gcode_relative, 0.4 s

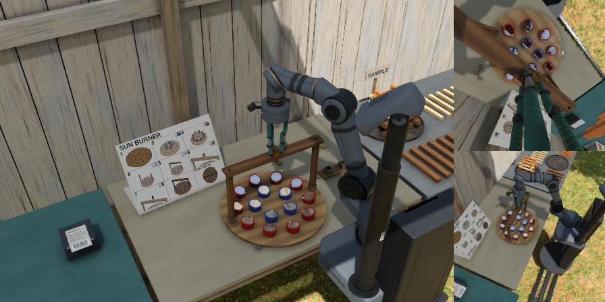R 518 113 313, 0 0 -100, -99 13 0, 35. Base. Camera -665 893 1409, 71 -35 -62, -47 -88 -4

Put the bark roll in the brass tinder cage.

G91 G1 X-5.6 Y4.5 Z24.9 A0.0 B0.0 C0.0 S38.6
